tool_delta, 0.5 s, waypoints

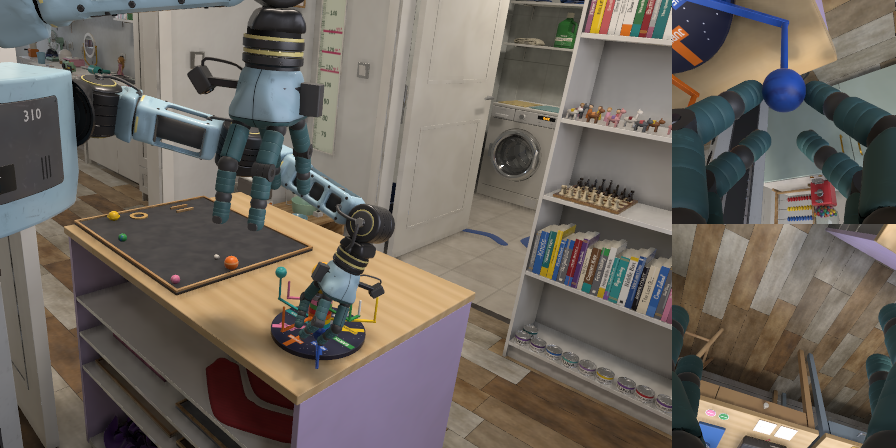R -58 182 554, 0 100 0, 30 0 96, 112, tips 19 -66 131, 19 66 131, -19 66 131, -19 -66 131. L 2 522 847, -39 91 -11, 29 1 -96, 22, tips 19 19 131, 19 -20 131, -19 -17 131, -19 17 131. Base. Camera 1400, 3 35 94, 100 -9 0

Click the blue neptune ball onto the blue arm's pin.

R500500500 L499500497500500500483t500490497i500516495m500512495r500487495 B501499500
